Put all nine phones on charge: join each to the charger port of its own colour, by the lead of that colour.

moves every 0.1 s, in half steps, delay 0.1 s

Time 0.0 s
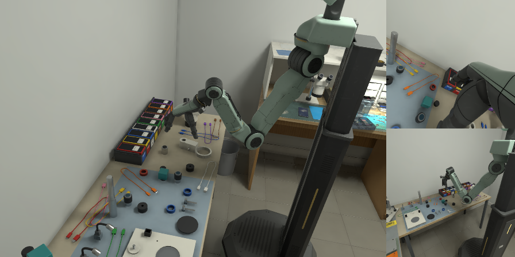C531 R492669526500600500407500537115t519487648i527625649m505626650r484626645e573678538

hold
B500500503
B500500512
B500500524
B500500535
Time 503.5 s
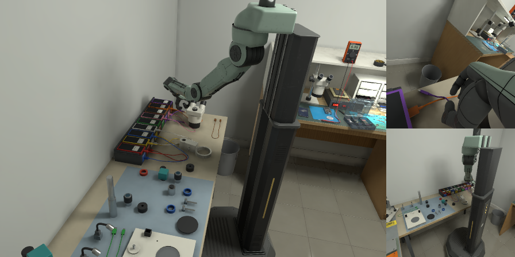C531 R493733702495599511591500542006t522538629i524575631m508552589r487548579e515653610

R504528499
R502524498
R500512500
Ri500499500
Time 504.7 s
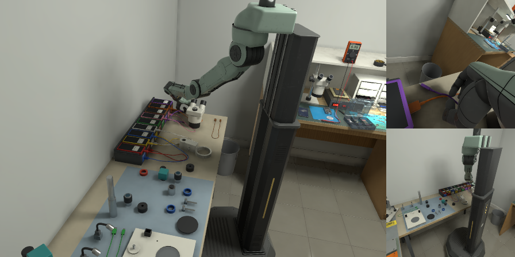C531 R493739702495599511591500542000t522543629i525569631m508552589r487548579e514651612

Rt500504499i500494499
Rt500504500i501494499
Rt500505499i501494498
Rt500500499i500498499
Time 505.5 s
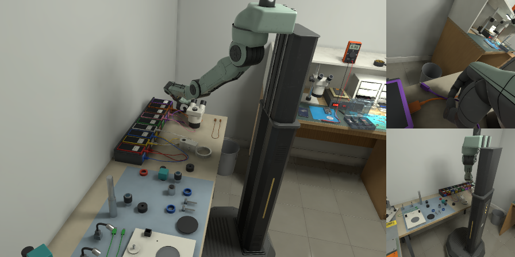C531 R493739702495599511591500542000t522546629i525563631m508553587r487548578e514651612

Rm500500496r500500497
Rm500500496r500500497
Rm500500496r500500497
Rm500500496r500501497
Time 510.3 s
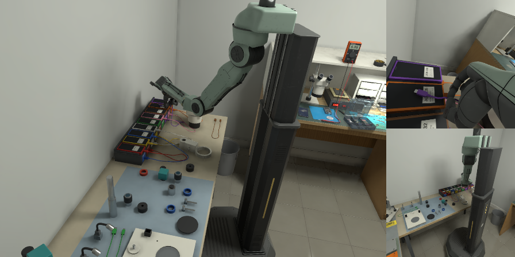C531 R468722687486598512566500575000t523546629i526563631m508554576r487552568e517667591

R507514495
hold
R500500498498500500500
hold
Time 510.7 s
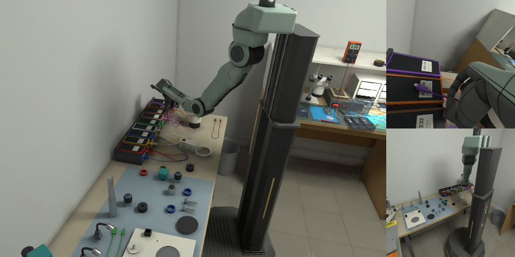C531 R470725686488599510566500575000t523546629i526563631m508554576r487552568e518667590

hold
hold
Rt500503498i499498498m500500503r500499502
Rt499497499i498505499m500500507r500497508
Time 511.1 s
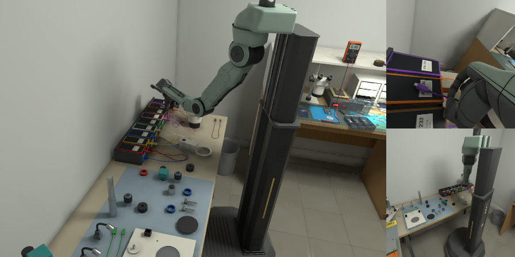C531 R470725686488599510566500575000t523546629i526563631m508554576r487552568e518667590

Rt500493500i498510500m500497510r500499508
Rt500492501i498511500m500497507r500497508
Ri499507500m500499505r500499506
Rt500498500m500500503
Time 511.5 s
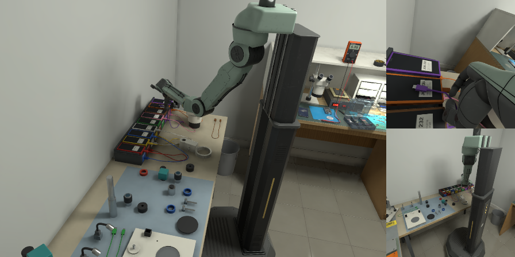C531 R470725686488599510566500575002t522541629i524572631m508551586r487550576e518667591

Rm500501502
Ri500499500m500501502
hold
R498496500
R495484503
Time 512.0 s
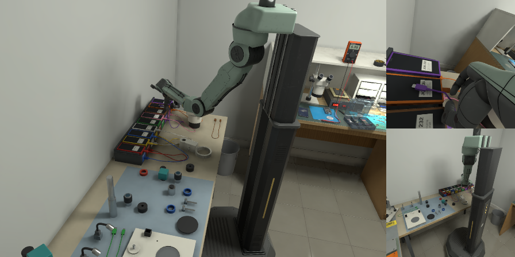C531 R470725686488599510566500575005t522539629i524574631m508552589r487549580e518667591

R488472508500498500500
R476474516500494500500
R467484520498492498500
R465492521498492498500
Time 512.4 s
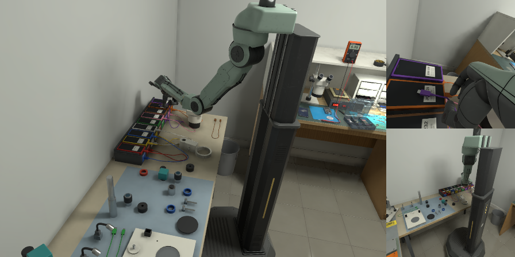C531 R465720689488599509563500578005t522539629i524574631m508552589r487549580e514664594

R470494518500492498500
R483496511500494500500
R496498501
hold
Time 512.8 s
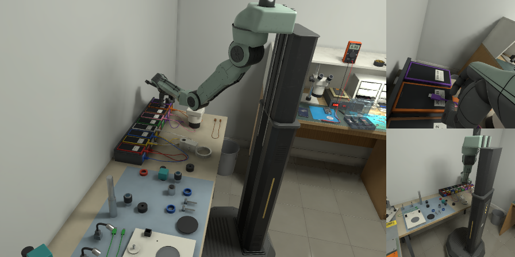C531 R461719691489599508560500580005t522539629i524574631m508552589r487549580e511661597

hold
R498502502500496500500
R497504505500488500500
R498504508500482500500
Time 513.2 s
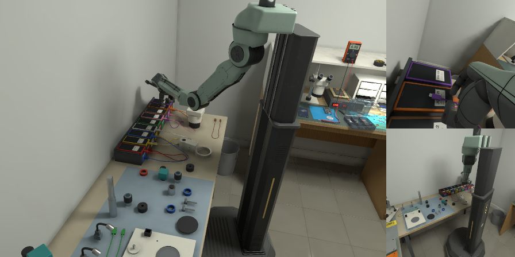C531 R461720692488599508556500583005t522539629i524574631m508552589r487549580e512662596

R498504510500478500500
R496506509502476500500
R496506507502478500500
R497512505500484500500
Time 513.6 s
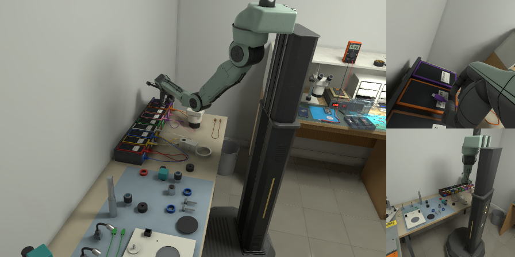C531 R460721694488599506541500591005t522539629i524574631m508552589r487549580e515663596

R499518504500492500500
R500520500
R500518500
R500512500
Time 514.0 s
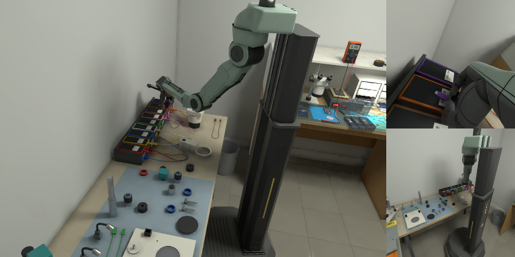C531 R460725694488599505538500593005t522539629i524574631m508552589r487549580e515663596

hold
hold
R500502500
R500504500
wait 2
Rt500502500i500497500
Rt500504500i501495500
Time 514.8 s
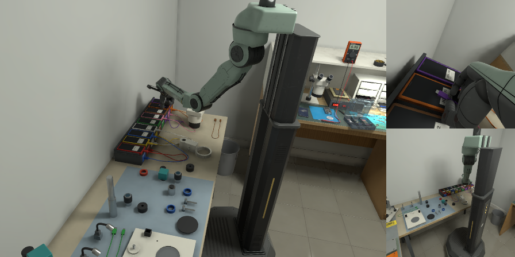C531 R460726694487599506538500593004t522539628i524573630m508552589r487549580e515663596

hold
R500504498t500503501i501496501
Rt500502501i500496501
Rt500502500i500496500
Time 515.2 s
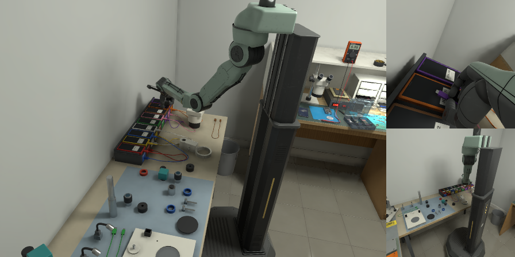C531 R460726694487599506538500593000t522543629i525567631m508552589r487549580e515663596

Rt500503500i500495500
Rt499504500
Rt500500501i500500501
Rt500501500i500498499r500500499
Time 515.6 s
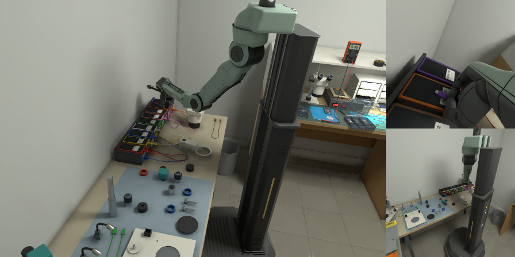C531 R460726694487599506538500593000t522546628i525564631m508552589r487549580e515663596

Rt501503499i501496498m500500497r500500497
Rm500499496r500500496
Rt501504499i501495498
Rt501504498m500500496r500500497
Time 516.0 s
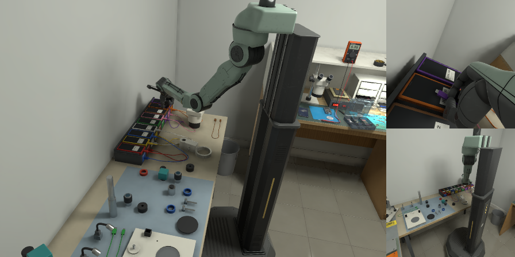C531 R460726694487599506538500593000t523546628i525563631m508551586r487549576e515663596

Rt501505498i501495497m500500496r500500497
hold
Ri501494497m500500496r500500497
R500498500t500507497i501493496m500500496r500501497
